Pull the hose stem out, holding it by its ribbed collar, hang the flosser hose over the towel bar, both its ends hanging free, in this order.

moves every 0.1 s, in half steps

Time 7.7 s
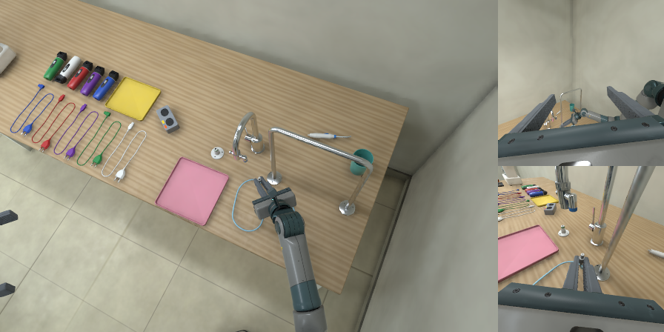C567 R481788353463557573592512537010e518761220 L383641272594507534535481408128e292705208

R560548437490506515500
R552542446491506513500
R540530459493504510500
R526522472495504507500
R516512484497502505500
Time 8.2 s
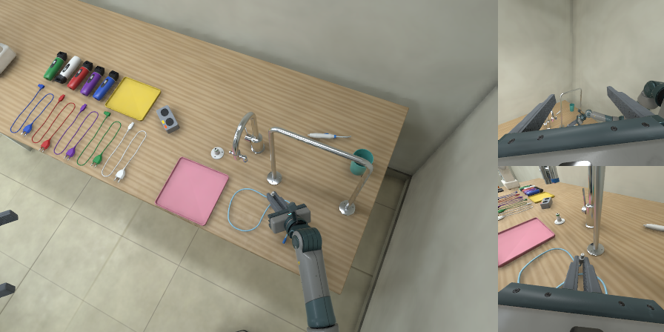C567 R491796343461558571592522532010e525762210 L383641272594507534535481408128e292705209

hold
hold
R502498497500500500500
hold
hold
R501498498500500500536
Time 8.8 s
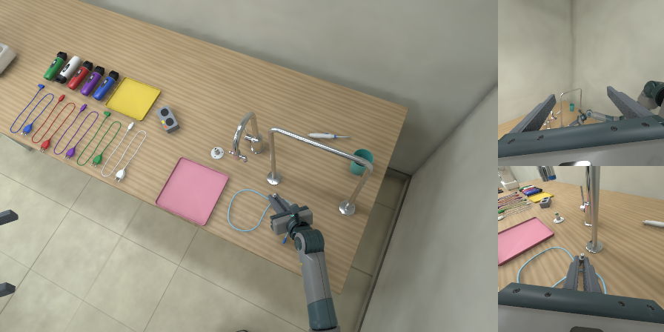C567 R492797342461558571592523532010e526762209 L383641272594507534535481408128e292705209

hold
hold
hold
hold
R502492494501498498500
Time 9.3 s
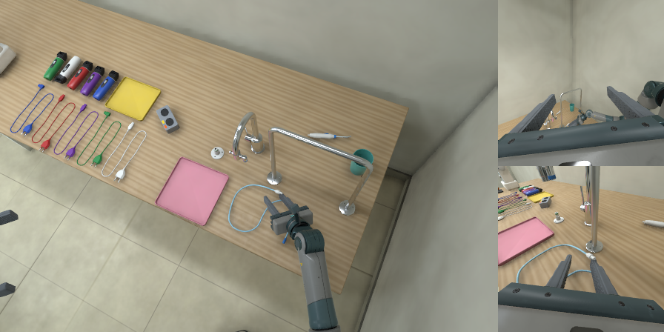C567 R492797342461558571592523532046e526762209 L383641272594507534535481408128e292705209

R503486485503496495500
R506472473505492489500
R507462458507488483500
R496456442509482480500
R476458425510474478500e538494455
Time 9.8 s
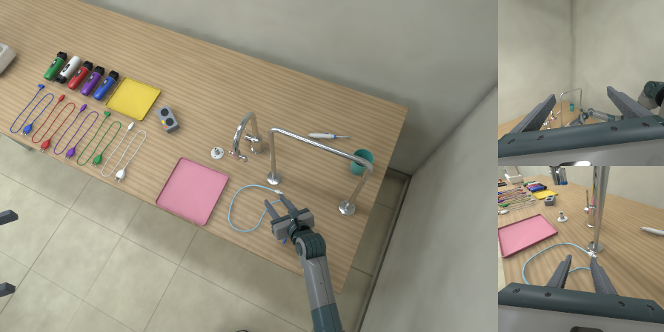C567 R492792336461559571591515538046e530762205 L383641272594507534535481408128e292705209

R442476414511464481500e533494455
R411498410509458487500
R389516407507454490500
R384524414506454492500
R394536428505460493500
